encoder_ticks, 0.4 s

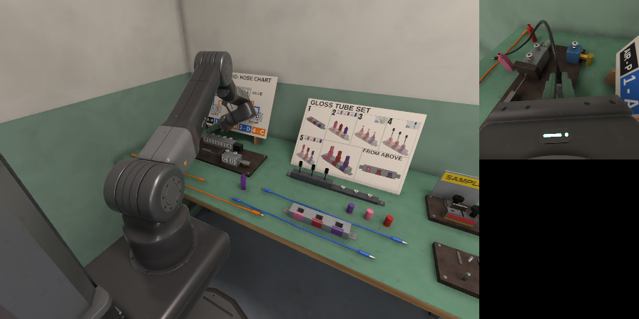R joints -13 74 40 62 86 -115, 667 309 88, -32 83 -46, 93 36 0, 10. Torso joints 489. Base. Camera -140 -344 562, 72 43 -54, 50 -87 -2
1901,2891,2499,2753,3025,744,10,489,0,0,2048

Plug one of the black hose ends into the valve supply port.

1902,2889,2500,2753,3027,745,22,489,0,0,2048
